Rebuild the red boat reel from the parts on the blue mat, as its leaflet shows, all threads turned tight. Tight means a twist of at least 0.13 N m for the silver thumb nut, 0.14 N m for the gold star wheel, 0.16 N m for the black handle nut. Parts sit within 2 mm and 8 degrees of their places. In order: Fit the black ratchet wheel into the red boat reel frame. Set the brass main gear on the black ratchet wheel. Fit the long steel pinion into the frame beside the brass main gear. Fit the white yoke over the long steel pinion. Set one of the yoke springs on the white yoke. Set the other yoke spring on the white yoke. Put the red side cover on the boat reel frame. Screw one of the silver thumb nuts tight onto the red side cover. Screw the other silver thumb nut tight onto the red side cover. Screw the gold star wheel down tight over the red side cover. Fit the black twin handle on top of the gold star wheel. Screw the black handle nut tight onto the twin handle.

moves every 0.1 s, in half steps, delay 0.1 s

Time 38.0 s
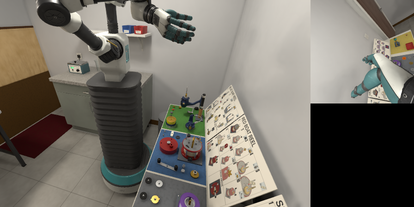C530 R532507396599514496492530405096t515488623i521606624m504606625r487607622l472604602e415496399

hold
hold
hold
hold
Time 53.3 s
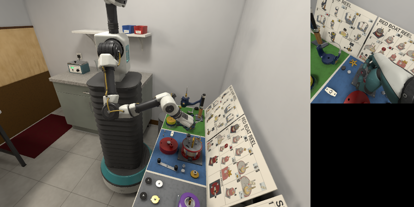C530 R549642421506596529598500481014t517526607i518566608m506545563r490542556l478542551e445616419

R518464449500542500500
R518470447500542500500
R518476445498542500500
R519482442498540500500
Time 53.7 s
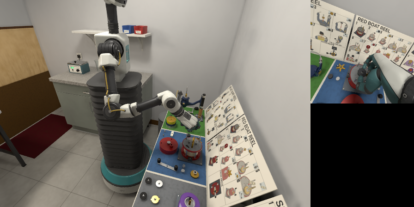C530 R553636409514595526589500454014t517526607i518566608m506545563r490542556l478542551e447615417

R518492447500538500500
R515504455500536500500
R509516470498528500500
R504522487498518500500
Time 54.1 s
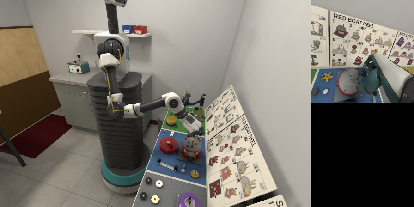C530 R557636398520595522573500432014t517526607i518566608m506545563r490542556l478542551e452614418

R502514498500510500500
R500504500
hold
R498498502498500500500
hold
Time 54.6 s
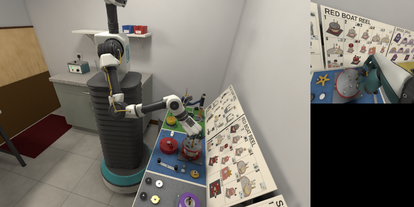C530 R557639397521596520569500427014t517526607i518566608m506545563r490542556l478542551e454616421

hold
hold
R498496500504500501500
R498498498507500503500
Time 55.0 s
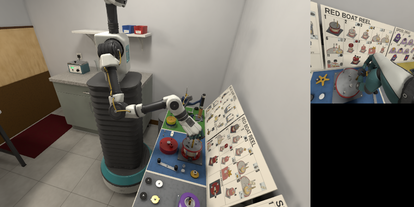C530 R557639397521596520569500427014t517526607i518566608m506545563r490542556l478542551e454616421

R500506498
R500518500
R499530504
R499540504
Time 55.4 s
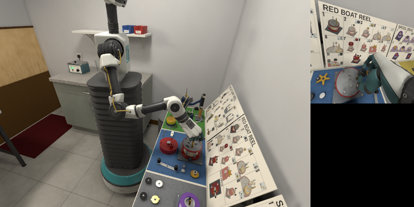C530 R557643397520595523569503427014t517526607i518566608m506545563r490542556l478542551e454616421

R498546502
R500546502
R498542502i501495499r500501500
R498538502t499502498i500497499m500500502r500500501l501500501
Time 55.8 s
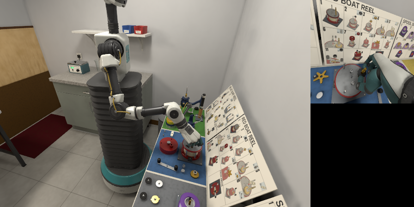C530 R557651397520595523569503427014t517526607i518566608m506545563r490542556l478542551e453617424

R498534502t500502498m500500503r500500503l501499502
R500528502m500499504r500499503l501499503
R500522502r500499503
R500514502
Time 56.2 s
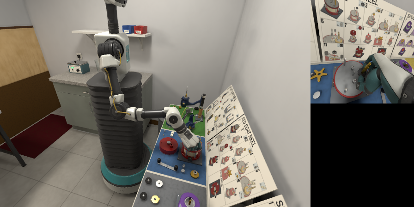C530 R557659397520595523569503427014t517526606i517567608m506544566r490542559l479541553e453619426

R498506502
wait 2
Rt500501500i501497499m500500501
Rt500501500i500499500
Rt500499500i500501500m500500499
Rt499496501i499503500m500500499
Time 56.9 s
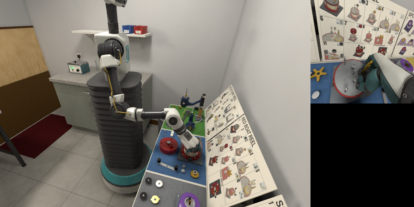C530 R557660397520595523569503427014t518527606i517567608m506544568r490541560l479541554e453619427

Ri499504500
Rt500497500
Rt500499499
hold
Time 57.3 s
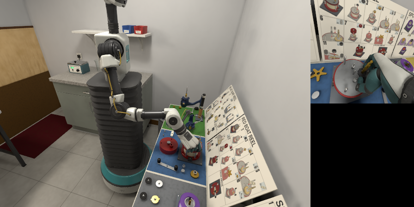C530 R557660397520595522569503427019t517523606i517570608m506544567r490541560l479541554e453619427

R500494502i500501500
R500482502
R500464500i500501500m500500501
R500442500m500500504r500500502l500499502
R500430502m500500505r500499504l500498503
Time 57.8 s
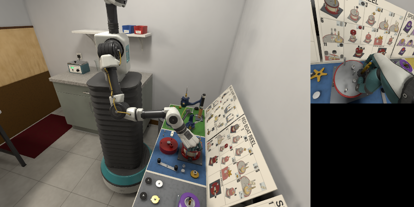C530 R557657397520595522569503427020t517523606i517571608m506544567r490541560l479541554e453619426

R501428504m500500505r500499505
R498438502i500499500m500500504r500499503l501499503
R498460502r500500502
hold
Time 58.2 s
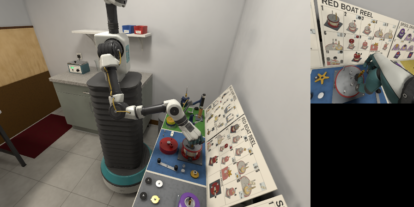C530 R557644397520595522569503427020t517523606i517572608m506544573r490540565l478539558e453616422

Rr500500501l500501501
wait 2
Rt500500502i500501502
Rt501495509i499508510
Rt501483516i498521516
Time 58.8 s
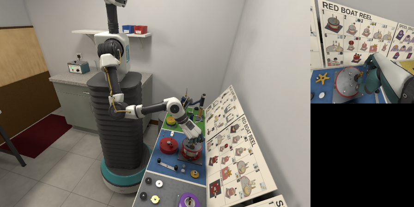C530 R557643397520595523569503427020t517522607i517571609m506544574r490540566l479539559e454616421

Rt501473515i499528513
Rt500471508i500522506
Rt498482502
Rt497492500i500506499
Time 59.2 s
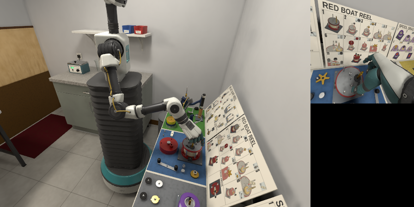C530 R557643397520595523569503427065t518493624i515602625m506544574r490540566l479539559e454616421

Rt498497499
hold
hold
R500492498t499515502i500489502
R499490494502500498500
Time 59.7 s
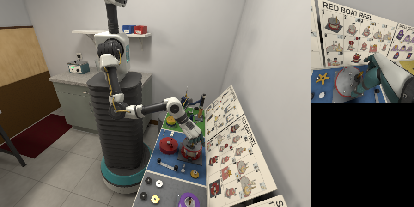C530 R557643397520595523569503427072t516488623i515606624m506544574r490540566l479539559e454616421

R500492488502502498500i500487501
R498498486502502498500t500506500i500489500
R499500482502502498500t501505500i500490500
R499504480502502498500t501500498i500489500
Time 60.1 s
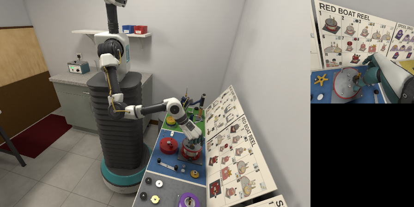C530 R557642394521595523568503427049t515503626i515590626m506544574r490540566l479539559e453615419

R499506478501504496500t500501498i500489500
R498508476503504495500t500507499i500489500
R498512472503504495500t500511500i500489500
R497514470503504495500t500511500i500494500
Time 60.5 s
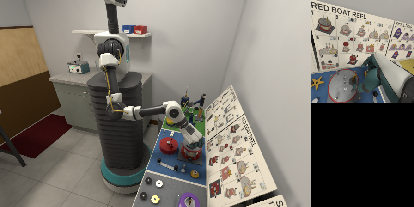C530 R557644390524594525567502425038t515507624i515577626m506544574r490540566l479539559e452613416

R497516470503504495500t500511500i500496500
R499518468503504493500t500510500
R499522466503504493500t500501500i500495499
R499524466503504493500t500502500i500499500
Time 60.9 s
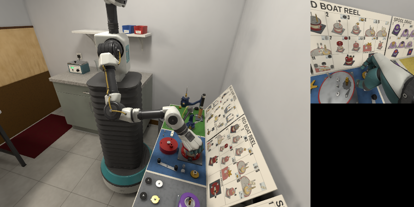C530 R557648383528592526565502424022t515520625i515570626m506544574r490540566l479539559e450611413

R497524468503504493500t500502499i500497499
R497524468503506493500t500508499i500494499m500500498r500500498l500500498
R498524472503506493500t500503500i500501500m500500501r500500501l500499500
R500524476503504493500m500500501r500500501l500500501
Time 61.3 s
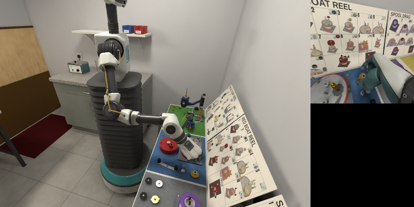C530 R557654375533590528562501421014t515525624i515565625m506543573r490540565l478539558e450610411

R499522478501504496500r500500501
R499522482501504496500
R498522486501504496500
R498520490501502496500
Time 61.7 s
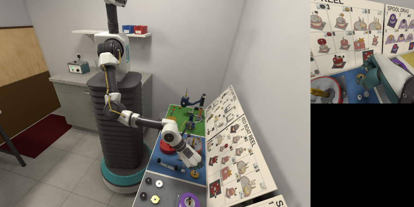C530 R557659371537588529560501420016t515525624i516569625m506544574r490540566l478539560e451610411

R497518492501502496500
R499516496502502498500
R498514498502502498500
R500510500
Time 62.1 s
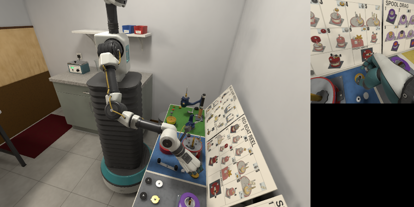C530 R557663368539587529559500419016t515525624i516569625m506544574r490540566l478539560e452610412

R498506500500502498500
hold
hold
hold
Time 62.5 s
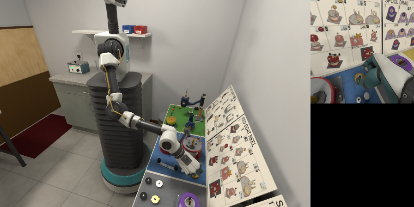C530 R557665368541586529558500419016t515525624i516569625m506544574r490540566l478539560e453611413

hold
hold
R498494502
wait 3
R498508502
R498520502
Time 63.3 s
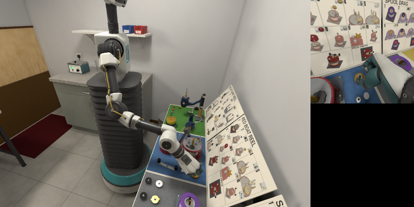C530 R557665368541587529558500419016t515525624i516569625m506544574r490540566l478539560e453611413

R501530504
R501530504
R499526504
R498518502
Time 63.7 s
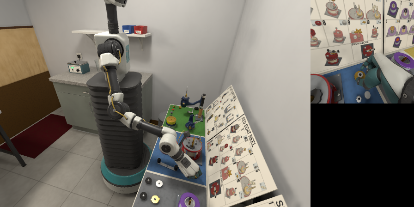C530 R557671368541587529558500419017t515525624i516569625m506544574r490540566l478539560e455612415

R498508502
hold
hold
Rt500506500i500495500
hold
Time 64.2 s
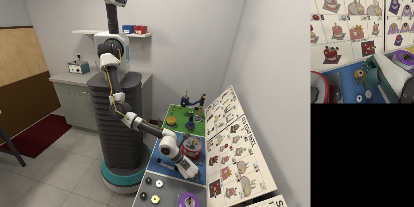C530 R557674368541587529558500419016t515525624i516569625m506544574r490540566l478539560e456612416

Ri500495500
Rt500504500i500495500
Rt500504500i500495500
Rt500504500i500497500
Rt500502499i500496499
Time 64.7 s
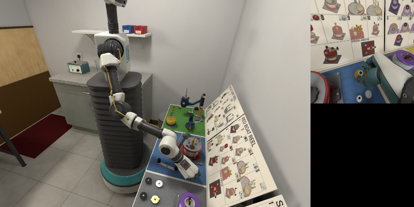C530 R557674368541587529558500419007t515532625i515563626m506544574r490540566l478539560e456612416

Rt500507497i501491497m500500498r500500498l501500498
Rt501512496i502486495m500500497r500500497
Rt501514496i502485495m500500497r500500497l501500497
R498494502t501514496m500500497r500500497
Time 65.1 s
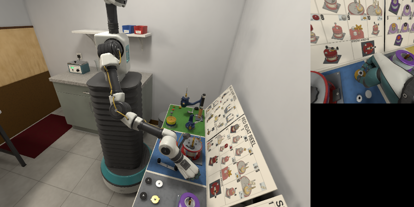C530 R557674368541587529558500419005t515532624i515561625m506544572r490540564l479539558e456612416

R498482502i502487496m500500497r500500497l501500497
R498464502m500500497r500500497
R501442504m500500497r500500497l500500498
R499426506t502514496m500500497r500500497l500500498
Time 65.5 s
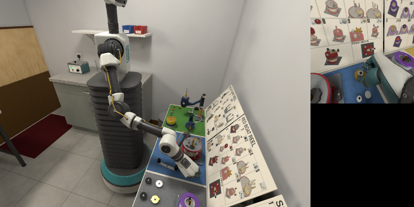C530 R557670368541587529558500418005t515532624i515561625m506544569r490540561l479539555e455612415

R498406512
R498396523m500500497r500501498l500501498
R498390537
R498390549
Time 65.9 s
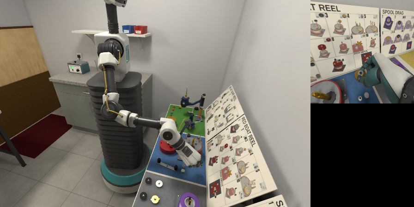C530 R557651371541587529558500418005t515533624i515561625m506544566r490540558l479540553e448609409

R497398559m500501498r500501499l500501499
R499408567
R499430571
R499448571m500500499r499501499l500501499
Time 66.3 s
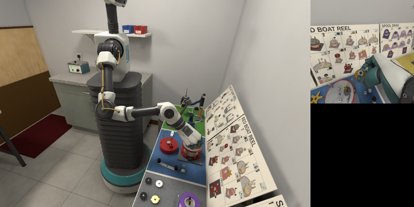C530 R557632383541587528558500418005t515533624i515561625m507545563r490541557l478541552e443605404

R498472565
R499494555
R500512536
R499522518
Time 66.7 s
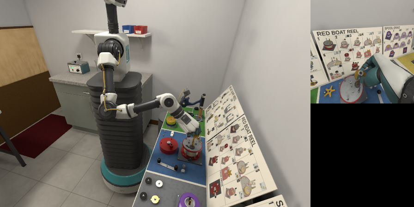C530 R556628395541587529558500418005t515533624i515561625m507545563r490542556l478542551e444610409

R499516506
hold
hold
hold
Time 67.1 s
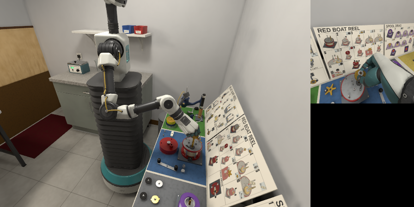C530 R556631396541587529558500419005t515533624i515561625m507545563r490542556l478542551e444612413

hold
R502496502
R502504502
R500516502
R499530504
R498538502
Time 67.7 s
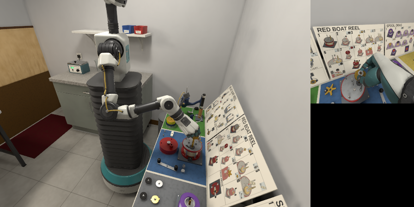C530 R557633396541586529558500419005t515533624i515561625m507545563r490542556l478542551e445613414

R498542502
R498544502
R500542502
R500536502
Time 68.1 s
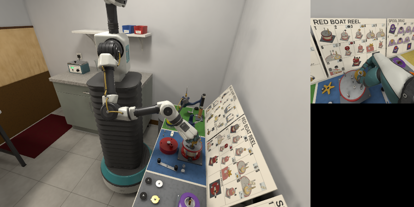C530 R557642396541587529558500419005t515533624i515561625m507545563r490542556l478542551e444616418

R498530502
R498526502
R498520502
R500512502
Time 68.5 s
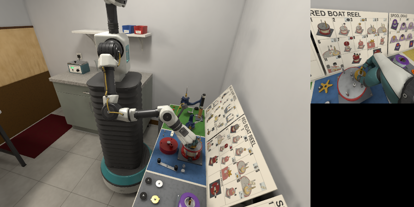C530 R557650396541587529558500419005t515533624i515561625m507545563r490542556l478542551e444618421

R500506502
hold
hold
Rt503510497i502490497r500501500
Rt501503499i501496499
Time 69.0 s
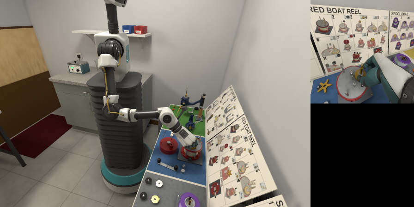C530 R557652396541586529558500419005t515533624i515561625m507545563r490542556l478542551e444618422

Rt500499500i500501500r500499500
Rt499497500i499503500r500499500
Rt499497500i499504500
Rt500497500
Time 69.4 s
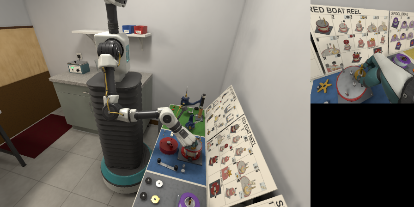C530 R557652396541587529558500419008t515530624i515563626m507545563r490542556l478542551e444618422

R498498502t500499500m500500502r500499502l500499501
Rm500497504r500499506l501497503
R498494502m500500505l500499503
R500480502m500500504l501498506
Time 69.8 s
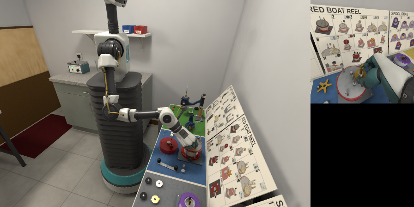C530 R557652396541586529558500419011t515528624i515566626m507543565r490540560l478540553e444618422

R500464502m500502505r500500502
R500442502t500499500m500500506r500500502l501499504
R500428502r500500502
R498420500498496502500m499499503r500500502l500500502
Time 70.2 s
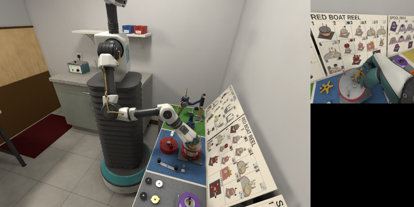C530 R557644396541586529558500418012t515528624i515566626m507544572r490540563l479539558e444617419

R497428496497490507500r500500502
R494458491492482511500m500500501
R492492485488474514500r500500501
R489514483484468517500
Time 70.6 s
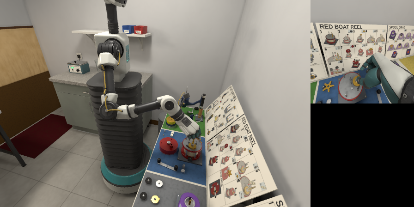C530 R556633395534590529565500424012t515527624i515566626m506543574r490540565l478539560e445611411

R491518483482468517500
R492518485482468515500
R492520487482468513500
R490520489480468513500
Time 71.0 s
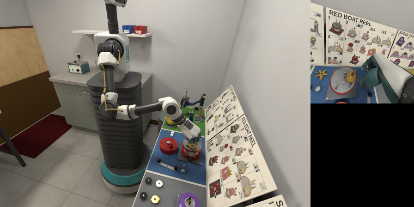C530 R553637391517596524580500441012t515527624i515566626m507544574r490540566l478539560e446608408

R490522489480468511500
R490522489479468509500
R492522489479468509500
R490520489479468507500
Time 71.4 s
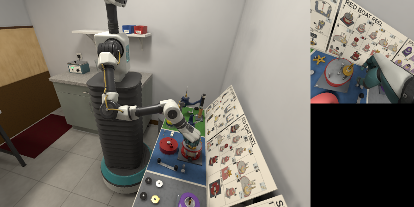C530 R551643388505599512592500460012t515527624i515566626m507544574r490540566l478539560e447608408

R491522491477468508500
R489524492477468506500
R491524493476468504500
R489524492476468502500
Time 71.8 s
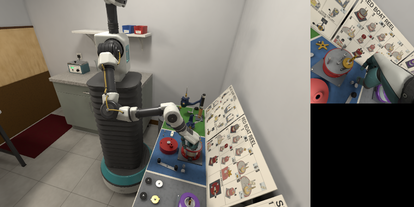C530 R549648385499600497598500482012t515527624i515566626m507544574r490540566l478539560e448608409

R489524492478468501500
R489526492478468501500
R491526493478468500500
R491526495475468498500
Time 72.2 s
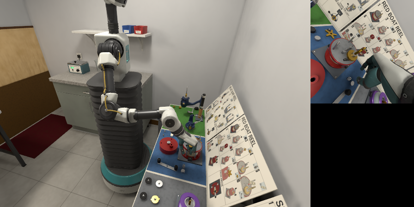C530 R547654382501598481600500505012t515527624i515566626m507544574r490540566l478539560e446609409

R489526496477470496500
R489528496477468496500
R491528495477468494500
R491528497478468491500
